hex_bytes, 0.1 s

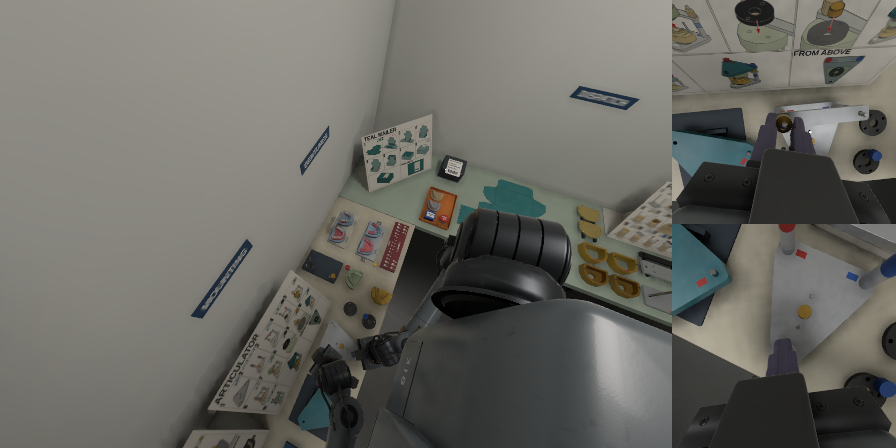R 75 976 -28, -40 92 -7, -18 0 98, 0. L -56 898 -29, -26 94 22, 63 0 77, 21. Base. Camera 1018, 0 88 48, 100 0 0

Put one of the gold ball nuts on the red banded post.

800800800800800800FFF8067FF805800800800FFC800800800
